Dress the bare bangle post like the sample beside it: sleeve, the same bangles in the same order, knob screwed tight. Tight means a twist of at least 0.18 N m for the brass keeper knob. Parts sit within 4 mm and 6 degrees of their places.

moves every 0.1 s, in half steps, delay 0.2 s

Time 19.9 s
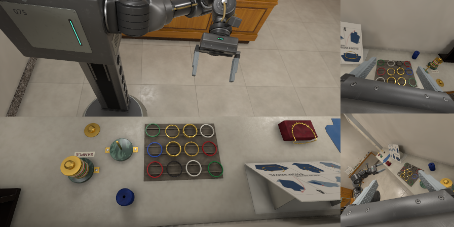C563 R428563326587542474456540419110e317555318 L543610338488545411401502515110e548617449

hold
B496500500
B484500500
B469500500
B456500499
B446500499
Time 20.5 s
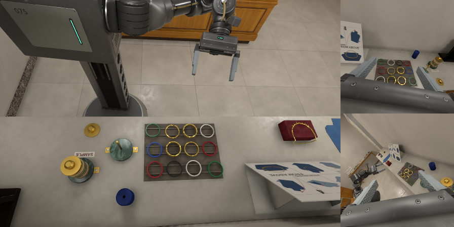C563 R428564328587542474456540419110e317555320 L543611341488545412401502515110e548617452

B441500499
B443500499
B449500499
B459500499
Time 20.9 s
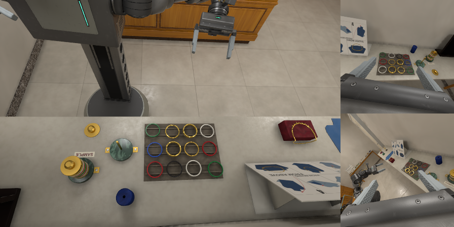C563 R429563354587542473456539419110e318555342 L544610366488544411401502515110e550617473

B473500499
B488500500
hold
hold
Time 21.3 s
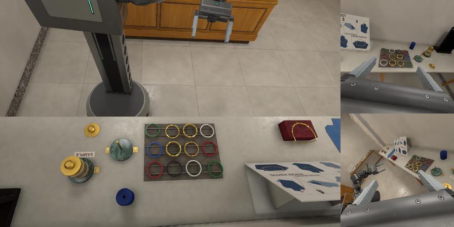C563 R430563370587542473456539419110e319555361 L545610382487544411401502515110e551617491

hold
hold
hold
hold
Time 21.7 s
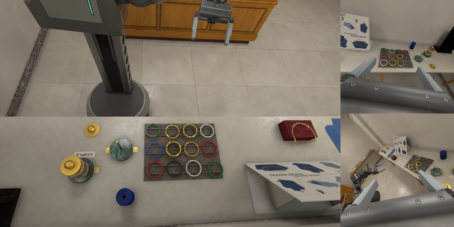C563 R430564368587542473456540419110e319555361 L545611380487545411401502515110e551617492

hold
hold
hold
hold
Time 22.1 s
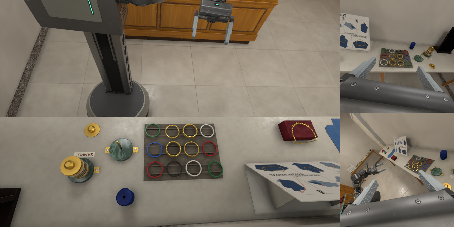C563 R430563369587542473456540419110e319555361 L545611380487545411401502515110e551617492

L509514485502500499478
L516532466504500499500
L521550441506498501500
L523560427508496501500
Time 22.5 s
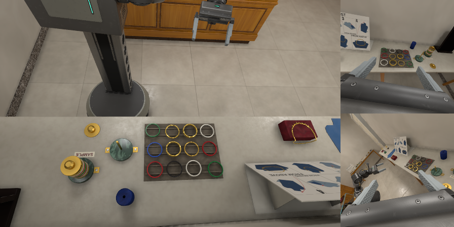C563 R430563369587542473456539419110e319555361 L546612379487545412401502515110e551617491

L515566418510496500500
L503562412509498498500
L487558409509498498500e545488411
L473554408512496498500e547480404
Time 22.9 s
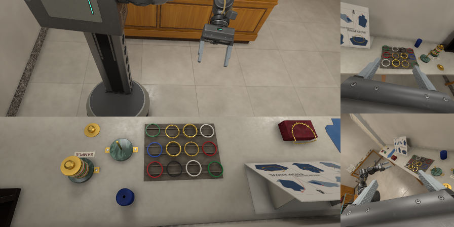C563 R430563369587542473456539419110e319555361 L550625363488550414401500514088e560618479

L462546410512496498500e544468393
L449540413509496498500e538460388
L439534413507498499500e529454378
L432530418508498501500
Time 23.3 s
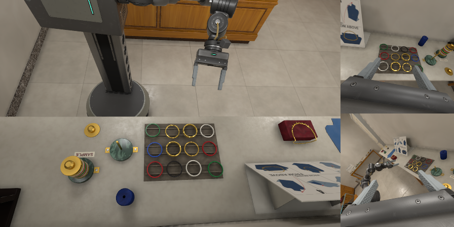C563 R430563369587542473456540419110e319555361 L544636344491557418401501512088e569613459

L431526420510498500500
L430528418509498498500
L430528418507498499500
L431526420507498499500
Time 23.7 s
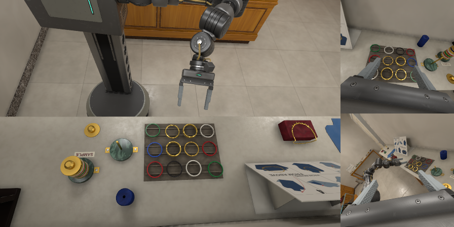C563 R430563369587542473456539419110e319555361 L531642326492562422401500510088e574603433

L429526421508498501500
L429526421510498500500e452464366
L429526421509498498500
L432524421507498499500
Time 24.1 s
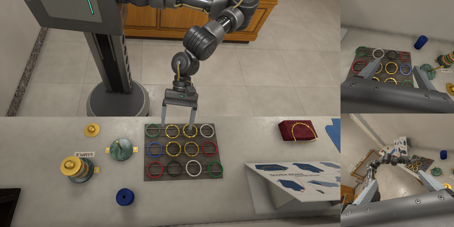C563 R430563369587542473456539419110e319555361 L516649309493567426400499509088e570595403

L432528421507498499500
L432528421507498499500
L431528420510498500500
L432526421510498500500
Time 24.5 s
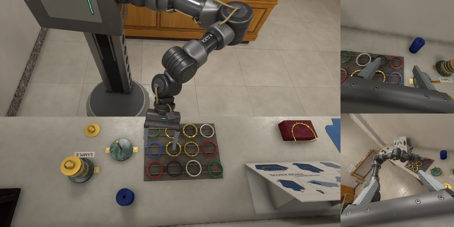C563 R430563369587542473456540419110e319555361 L502654292495571430400500507088e558590378

L431528422507498499500
L431528422507498499500e406506424
L435530424507498499500e406508433
L441526429507498499500e409512443
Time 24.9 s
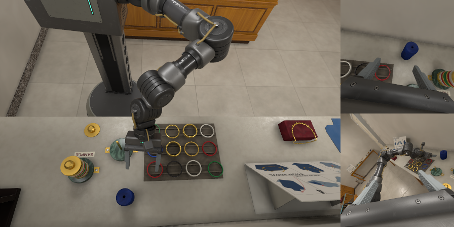C563 R430563369587542473456540419110e319555361 L488661275496576435400500506088e540591359

L457522448506498501500e430510462
L472514466503498500500e451508475
L486504483
L495500494
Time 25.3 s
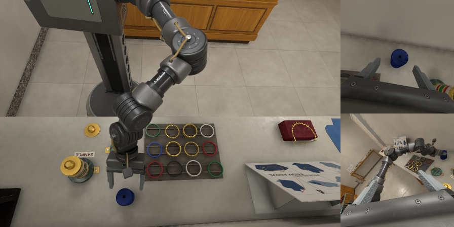C563 R429564368587542473456540419110e319554361 L477666261497579439400500504088e522593346

hold
L502500499
hold
hold
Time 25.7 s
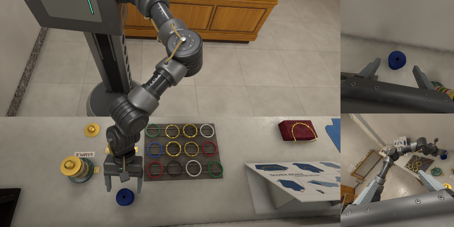C563 R430563369587542473456539419110e319555361 L475666260497579439400500504088e518593345

hold
L500514490
L499530480
L500544472
L499548467
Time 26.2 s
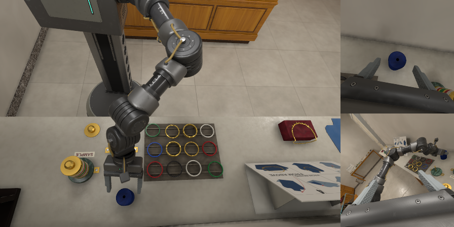C563 R430563369587542473456540419110e319555361 L475667259497579439400500504088e518594345

L500542472
L501530479500500500488
L500518487
L499512493
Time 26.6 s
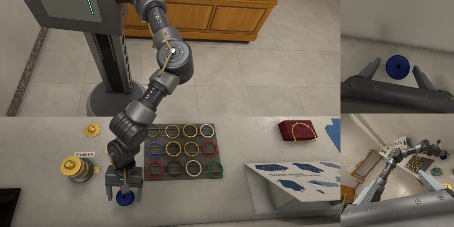C563 R430563368587542473456540419110e319555361 L475677253497579439400500504088e512601342

L499504496
hold
hold
L500500500500500500472
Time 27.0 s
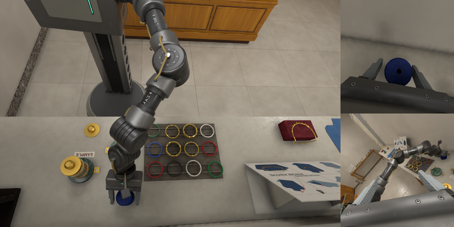C563 R430563369587542473456540419110e319555361 L475680250497579439400500504076e510603341

hold
hold
hold
L500496503
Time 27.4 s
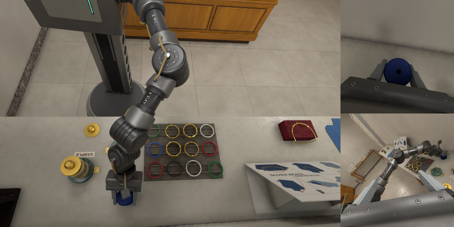C563 R430563369587542473456540419110e319555361 L475680250497579439400500504054e509603341

L499478506500500500493
L497454513500502500504
L491432530
L487420550500502500500
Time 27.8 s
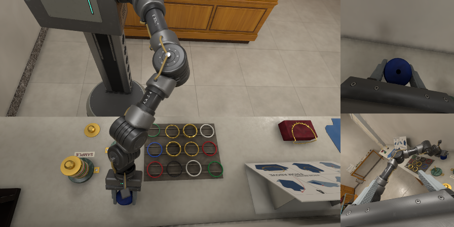C563 R430563368587542473456540419110e319555361 L475678251497579439400500504054e510602342

L486412561500502500500
L484414568502504499500
L482424575e527442520
L478436583503502500500e525446521
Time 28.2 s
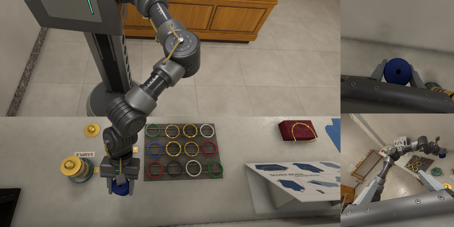C563 R430563369587542473456540419110e319555361 L473662260496579439400500506054e518592345

L477452594501504502500
L476468600
L474486604502502499500
L473496605502502499500e497472505
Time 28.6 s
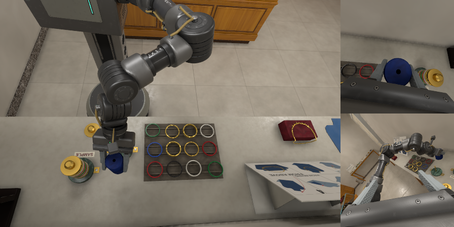C563 R430563369587542473456540419110e319555361 L468648277495579439400500508054e524581349

L472504601502504499500e485458504
L474506594e477446503
L482504572e474446503
L488502549e477464501
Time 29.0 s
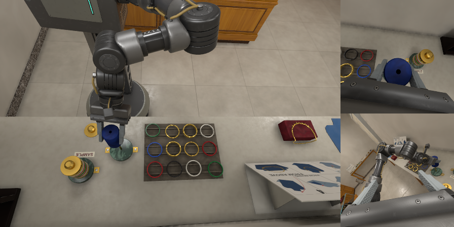C563 R430563369587542473456540419110e319555361 L463647298494579439401500510054e524575351

L495504528e486484499
L497504513e496496498
L500502503500502500500e501498502
hold
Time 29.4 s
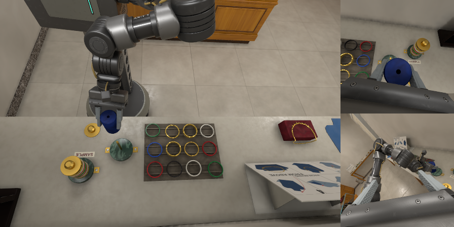C563 R430563369587542473456540419110e319555361 L460647310493579439401500511054e519567351

L498498501500500500500
L498498501
hold
hold
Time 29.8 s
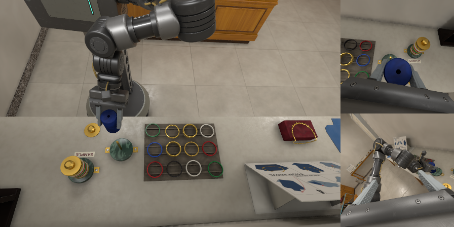C563 R430563369587542473456540419110e319555361 L460647310493579439401500512054e519567351

L506502485
L512504467
L516504450
L517506445
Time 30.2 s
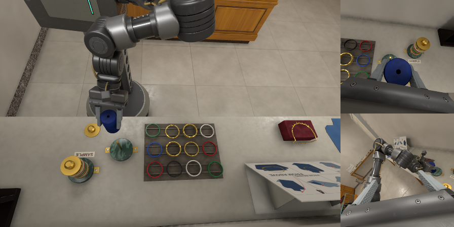C563 R430563369587542473456540419110e319555361 L460648309493579439401500511054e520568351

L516504453
L512504467
L504502483
L499504496
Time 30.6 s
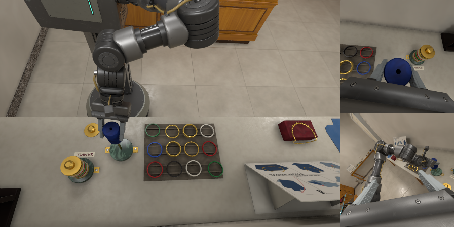C563 R430563368587542473456540419110e319555361 L463649298493580440401500511054e524572352

L498508501
L500512500
L500512500
L500510500
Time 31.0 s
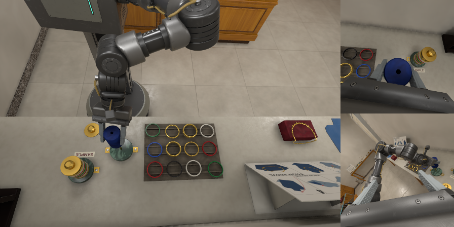C563 R430563369587542473456540419110e319555361 L464650296493579439401500511054e524574352

hold
hold
hold
L500528500
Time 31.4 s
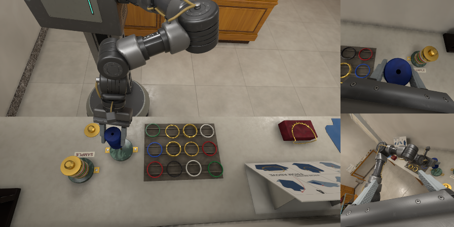C563 R430563369587542473456540419110e319555361 L464652296493579439401500511054e524575351

L500556500
L500572500e498544488
L500570500e497540490
L498568501
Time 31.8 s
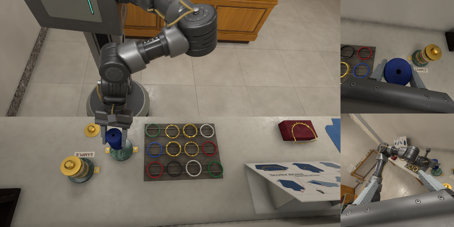C563 R430563369587542473456539419110e319555361 L464658296493579439401500511054e524579350

L498564501
L500546500
L500524500500500500524
L500508500
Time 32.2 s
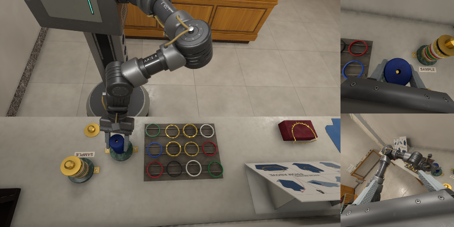C563 R430563369587542473456539419110e319555361 L464672296493579439401500511054e524589348

hold
hold
hold
hold
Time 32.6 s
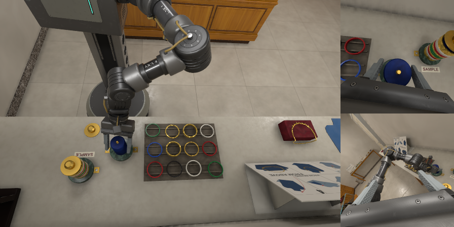C563 R430563369587542473456540419110e319555361 L464676296493579439401500511078e524591348

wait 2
L502484522
L504468543
L508448566
L512442578
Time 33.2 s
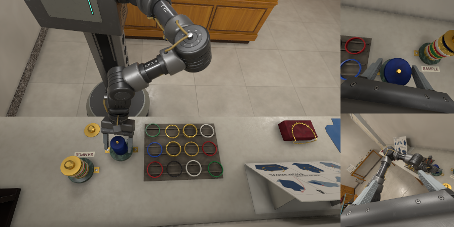C563 R430563368587542473456540419110e319555361 L464675298493579440401500511078e524590348

L528450565500494500500e507446515
L547470539499484498500e509458514
L573496504499474498500e521486516
L593518478497466500500e532514517
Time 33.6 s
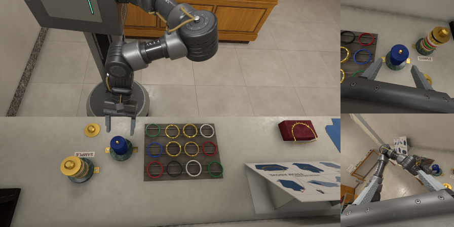C563 R430563369587542473456540419110e319555361 L467664312494579439401500510078e526581351

L606528465497460500500e539522519
L609530462496460498500e537524519
L607530463496460498500e534526519
L604528466496460498500e531524519
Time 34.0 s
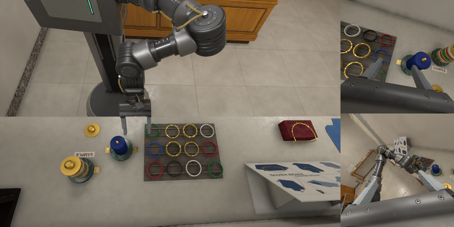C563 R430563369587542473456540419110e319555361 L485666309508578438401500487078e533581355

L602532473494462499500e523526512
L596538481494464499500
L575534493496472498500
L548526499499480498500
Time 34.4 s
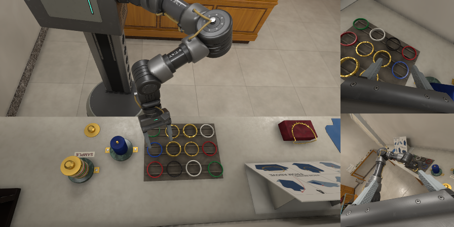C563 R430563369587542473456540419110e319555361 L508672303526576440409500460078e539587359

L523514502499490498500
hold
L501500502
hold
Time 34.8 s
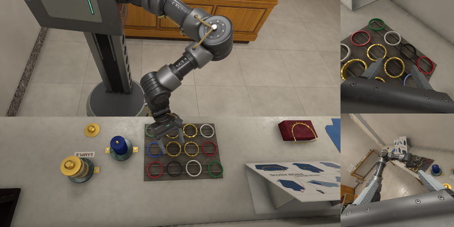C563 R430563369587542473456540419110e319555361 L519678302536575444416500446078e541591360

hold
L500500500500498500500
hold
L500498500500500500500
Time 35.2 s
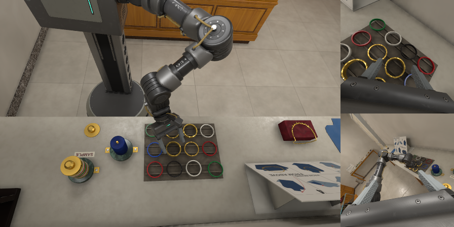C563 R430563369587542473456540419110e319555361 L520678302536574444416500446078e541591360

hold
hold
L503520497
L505538493
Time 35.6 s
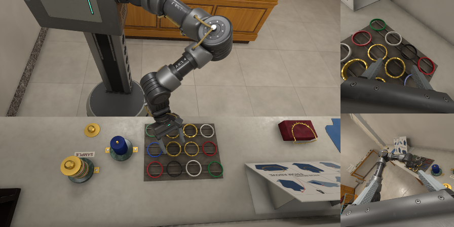C563 R430563369587542473456540419110e319555361 L520678302536574444416500445078e541591360

L505542493
L502532496
L500522500e504524502
L500512500e508524506
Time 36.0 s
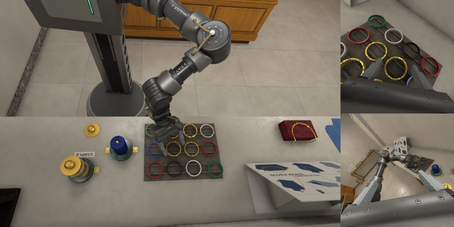C563 R430563369587542473456540419110e319555361 L520684301537574444416500445078e541595359

hold
L500502500
hold
L500500500500500500484
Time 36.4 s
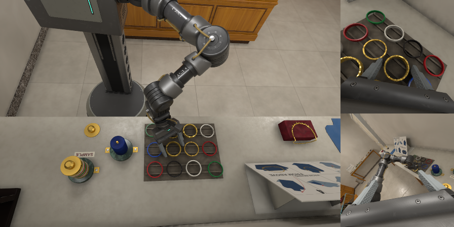C563 R430563369587542473456540419110e319555361 L521687301537574444416500445078e542599360

hold
hold
hold
L498496501
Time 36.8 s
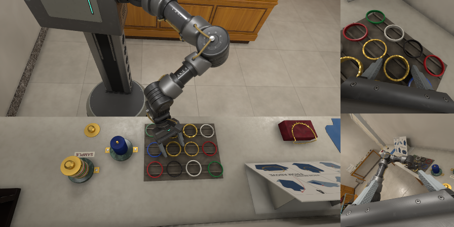C563 R430563369587542473456540419110e319555361 L521688301536574444416500445074e542599360

L493476501500502500500
L484452500500506500500
L466430500500512500500
L445418499500518500500
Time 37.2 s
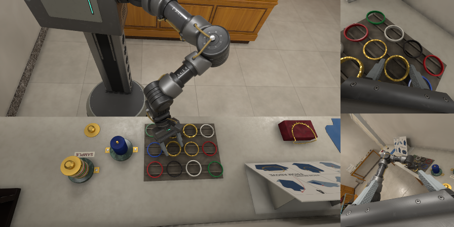C563 R430563368587542473456540419110e319555361 L520686301536574444416500446065e542598360

L429414499500522500500e476442486
L422418497500524500500e466432484
L409430497500524500500e454430479
L399448498500526500500e443446472
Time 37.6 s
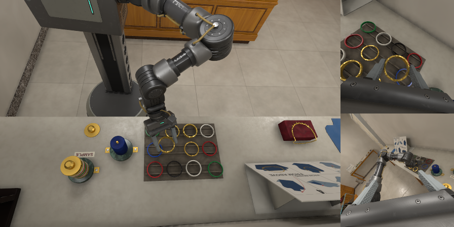C563 R430563369587542473456540419110e319555361 L510670301529574440410500456065e540588359

L391472500500526500500
L385490499500524500500e424474462
L391502500500522500500e414474462
L398504499500520500500e422482468
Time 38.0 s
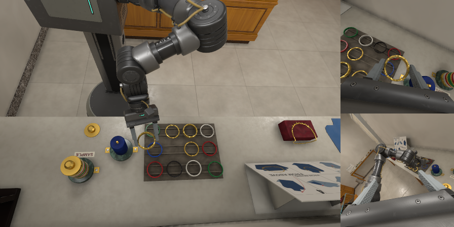C563 R430563369587542473456539419110e319555361 L489658300517574435403500474065e529577354

L419504499500516500500e444498476
L447504502500512500500e464504485
L474502500e485498494
L490502500
